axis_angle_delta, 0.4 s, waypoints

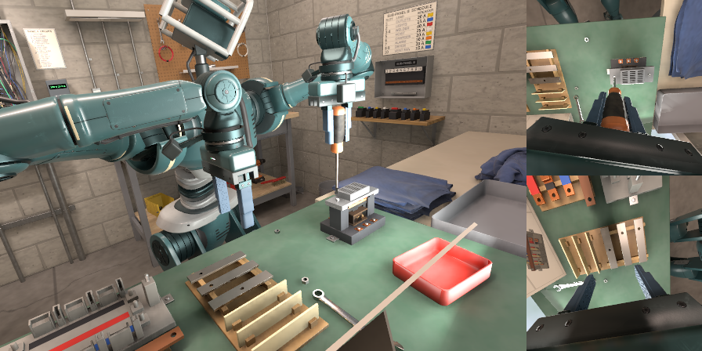R 308 -241 172, 0 0 -100, -95 32 0, 70. L 391 26 252, 0 0 -100, 57 82 -1, 29. Base. Camera 643 -582 401, -58 75 -33, 81 58 -10

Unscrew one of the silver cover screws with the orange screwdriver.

right position: 0.0 0.0 0.0
left position: 0.4 -0.2 -1.9; rotation: 0.05 0.02 1.00 1.1; gripper: 0.0
base: 0.0 0.0 0.0
